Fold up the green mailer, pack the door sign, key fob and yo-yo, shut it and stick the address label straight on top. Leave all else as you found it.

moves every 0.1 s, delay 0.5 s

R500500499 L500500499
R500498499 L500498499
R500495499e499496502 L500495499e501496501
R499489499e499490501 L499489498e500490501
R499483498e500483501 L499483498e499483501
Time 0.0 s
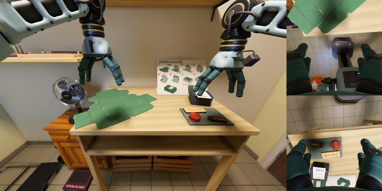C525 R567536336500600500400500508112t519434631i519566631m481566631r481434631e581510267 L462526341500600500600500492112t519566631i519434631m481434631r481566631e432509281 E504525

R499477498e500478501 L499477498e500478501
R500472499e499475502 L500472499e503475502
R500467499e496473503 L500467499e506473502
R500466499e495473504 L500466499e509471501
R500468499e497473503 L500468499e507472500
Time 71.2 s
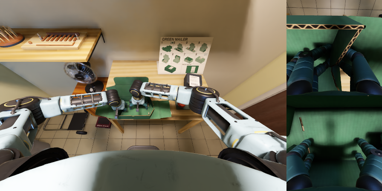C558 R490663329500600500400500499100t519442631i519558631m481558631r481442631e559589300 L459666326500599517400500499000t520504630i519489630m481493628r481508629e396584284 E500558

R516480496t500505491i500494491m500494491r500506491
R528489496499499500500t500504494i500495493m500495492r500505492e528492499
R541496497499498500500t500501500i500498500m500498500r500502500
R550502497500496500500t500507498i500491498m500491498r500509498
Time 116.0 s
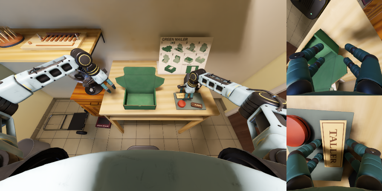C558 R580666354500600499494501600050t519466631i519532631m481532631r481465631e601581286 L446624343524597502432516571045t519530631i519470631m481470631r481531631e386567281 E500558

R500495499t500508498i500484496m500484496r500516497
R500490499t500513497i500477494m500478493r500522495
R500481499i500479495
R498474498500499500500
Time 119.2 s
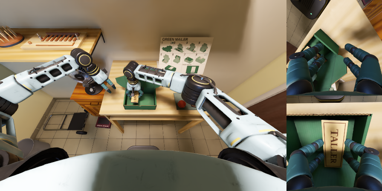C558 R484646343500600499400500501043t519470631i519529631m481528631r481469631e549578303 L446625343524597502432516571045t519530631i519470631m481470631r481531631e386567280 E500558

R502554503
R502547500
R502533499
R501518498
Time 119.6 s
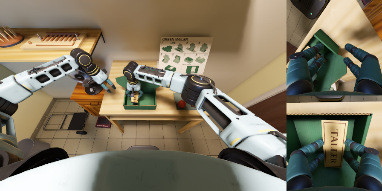C558 R484648344501600500400501501043t519470631i519529631m481528631r481469631e547579303 L446625343524597502432516571045t519530631i519470631m481470631r481531631e386567280 E500558

R501508498
hold
hold
hold
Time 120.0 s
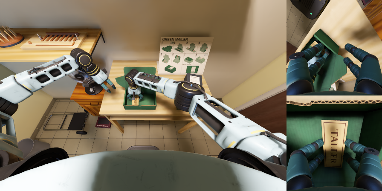C558 R485663345501600499400501501043t519470631i519529631m481528631r481469631e540585298 L446625343524597502432516571045t519530631i519470631m481470631r481531631e386567280 E500558

hold
hold
R502499499
hold
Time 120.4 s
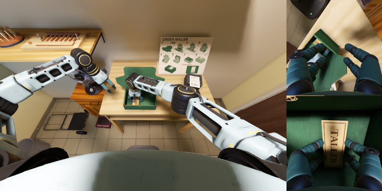C558 R485667345501600500400501501043t519470631i519529631m481528631r481469631e539586298 L446625343524597502432516571045t519530631i519470631m481470631r481531631e386567280 E500558

hold
Rt500506499i500490498m500490498r500510498
R502499498t500501500i500501500m500501500r500501500
Rt500498500i500502500m500502500r500498500
Rt500496500i500504500m500504500r500496500
Rt500494500i500505500m500507500r500494500
Rt500494500i500505500m500508500r500494500
Rt500497500m500506500r500498500
Ri500502500m500502500
R502492499e503494504
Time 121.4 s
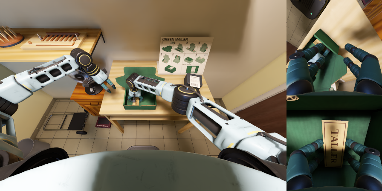C558 R485667345501600500400501501047t519468631i519532631m481530631r481467631e539586298 L446625343524597502432516571045t519530631i519470631m481470631r481531631e386567280 E500558

R502480498
R502465498
R503452497
R509448495
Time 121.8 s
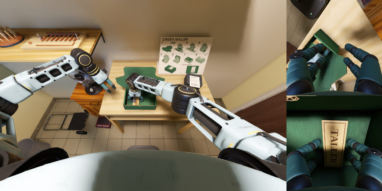C558 R485667345501600500400501501057t519463631i519536631m481537631r481463631e539586298 L446625343524597502432516571045t519530631i519470631m481470631r481531631e386567280 E500558

R519452492
R537461489
R558471486e567488503
R577480486499498500500e579489496
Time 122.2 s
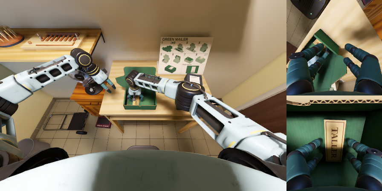C558 R485658345501600500400501501057t519463631i519536631m481537631r481463631e545582301 L446624343524597502432516571045t519530631i519470631m481470631r481531631e386567280 E500558

R590487487499493500500e583489487
R597493489499486500500e583489477
R601496491499479500500
R602499492499471499500
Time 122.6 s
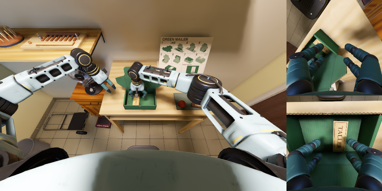C558 R495644342500600501400500501057t519463631i519536631m481537631r481463631e561577304 L446624343525597502432516571045t519530631i519470631m481470631r481531631e387567280 E500558

R604500492499464499500
R601501492499460499500
R597501492499458499500
R589503492499459499500
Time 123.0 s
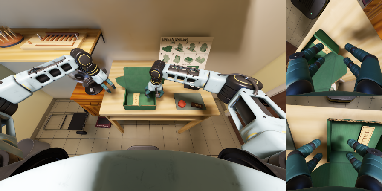C558 R524641339500600501401500488057t519463631i519536631m481537631r481463631e588573298 L446624343524597502432516571045t519530631i519470631m481470631r481531631e386567280 E500558

R580505492499461499500
R572509491500464499500
R566513490500466499500
R560517489500466499500
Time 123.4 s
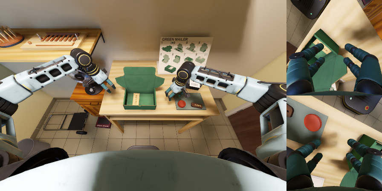C558 R557641337500600500414500448057t519463631i519536631m481537631r481463631e609569283 L445624343524597502432516571045t519530631i519470631m481470631r481531631e386567280 E500558

R554520489500467499500
R543519489500472499500e506497488
R528513492500481500500
R514507495500489500500
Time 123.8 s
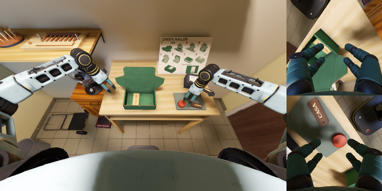C558 R582644335500600500444500417057t519463631i519536631m481537631r481463631e618566271 L445624343524597502432516571045t519530631i519470631m481470631r481531631e386567281 E500558

hold
hold
hold
hold
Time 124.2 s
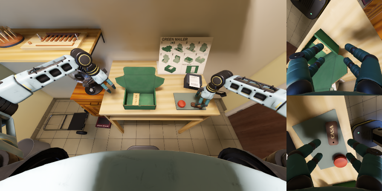C558 R597650332500600500473500404057t519463631i519536631m481537631r481463631e620565265 L445624343524597502432515571045t519530631i519470631m481470631r481531631e385567281 E500558

hold
hold
R498499499
R498499500
hold
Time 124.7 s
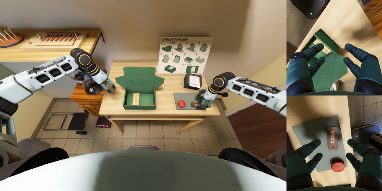C558 R598651331500600499477500403057t519463631i519536631m481537631r481463631e621565265 L445624343524597502432515571045t519530631i519470631m481470631r481531631e386567281 E500558

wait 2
R501513500r500501500
R502525501500501500500
R502532501
R502529501
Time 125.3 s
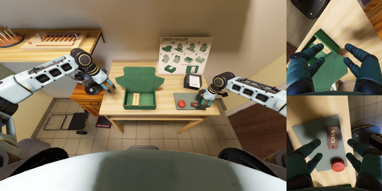C558 R598651331500600499477500403057t519463631i519536631m481537631r481463631e621565265 L445624343524597502432515571045t519530631i519470631m481470631r481531631e386567281 E500558

R501524500
R501519499
R500514498
R500510499
R499506499
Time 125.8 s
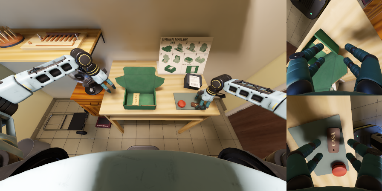C558 R599658332500600499476499403057t519463631i519536631m481537631r481464631e619568268 L445624343524597502432515571045t519530631i519470631m481470631r481531631e386567281 E500558

hold
hold
Rt500505500i500495500m500495500r500505500
R499501499500500500500
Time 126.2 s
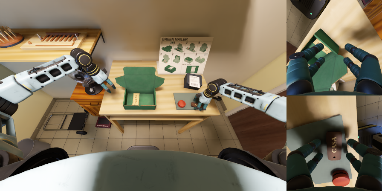C558 R599665332500600499476499403057t519463631i519536631m481537631r481464631e618570269 L445624343524597502432515571045t519530631i519470631m481470631r481531631e386567281 E500558

Rt500505500m500495500
Rt500505500i500495500m500499500r500505500
Rt500505500i500495500
Rt500505500i500495500r500505500
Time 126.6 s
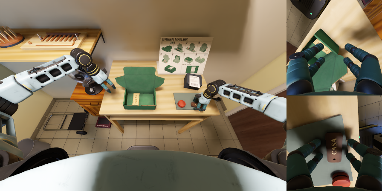C558 R599665332500600500476500403057t519463631i519536631m481537631r481464631e617571270 L445624343524597502432515571045t519530631i519470631m481470631r481531631e386567281 E500558

Rt500505500i500495500m500499500r500500501
Rt500505500i500495500m500499500r500499500
Rt500505500i500500501
Rt500505500i500501500
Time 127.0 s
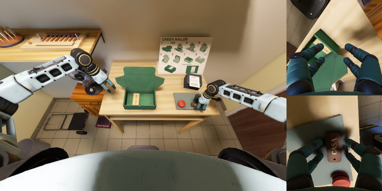C558 R599665332500600500476500403047t519468631i519531631m481536631r481466631e618571269 L445624343524597502432515571045t519530631i519470631m481470631r481531631e386567281 E500558

hold
Rt500505500
Rt500505500m500499500
Rt500505500m500499500
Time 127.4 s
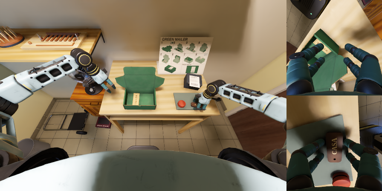C558 R599665332500600500476500403039t519473631i519528631m481536631r481466631e618571269 L445624343524597502432515571045t519530631i519470631m481470631r481531631e386567281 E500558

Rt500505500
Rt500505500
Rt500506500
hold
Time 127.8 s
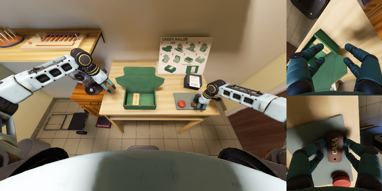C558 R599665333501600500476501403038t519475631i519529631m481537631r481466631e618571269 L446624343524597502432515571045t519530631i519470631m481470631r481531631e386567281 E500558

Rt500506500
Rt500503499i500496500m500497500r500503500
Rt500508497i500488497m500489498r500511498
Rt500512495i500480494m500481496r500519496
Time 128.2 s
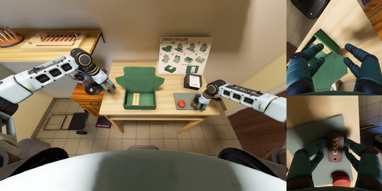C558 R599665333501600500476501403035t519479632i519529631m481536631r481466631e618571269 L446624343524597502432515571045t519530631i519470631m481470631r481531631e386567281 E500558

R500501498t500514495i500478494m500480496r500519496
R500496499t500515495i500477493m500484496r500515496
R500489499m500488497r500510497
R500479499
R498472499500502500500
R490467500500508500500
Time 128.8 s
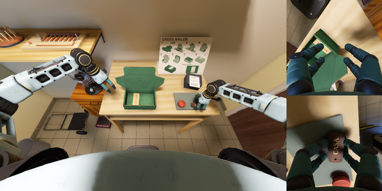C558 R599665332501600500476500403031t519480631i519527631m481526630r481478629e618571269 L445624343524597502432515571045t519530631i519470631m481470631r481531631e386567281 E500558

R477465503500518500500
R452464508500536500500
R429464511500551500500e487499526
R414470512500557500500e479502537
